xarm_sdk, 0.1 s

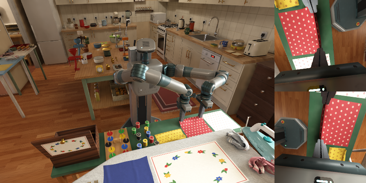R 512 132 838, 0 1 -100, 100 -7 0, 2. L 519 292 837, 0 -1 -100, -100 6 0, 2. Base. Camera 1227 -405 1633, -81 22 -54, 28 96 -3
right.set_servo_cartesian([511.6, 131.6, 837.9, 179.8, -0.7, 86.2])
right.set_gripper_position(11)
left.set_servo_cartesian([519.0, 291.7, 837.4, -180.0, -0.4, -93.2])
left.set_gripper_position(11)
base.move(0.0, 0.0, 0.0)

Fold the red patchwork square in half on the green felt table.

right.set_servo_cartesian([525.0, 130.8, 855.8, 179.9, -0.6, 86.2])
right.set_gripper_position(0)
left.set_servo_cartesian([532.4, 291.6, 855.6, -180.1, -0.3, -93.3])
left.set_gripper_position(0)
base.move(-0.1, 0.0, 0.0)
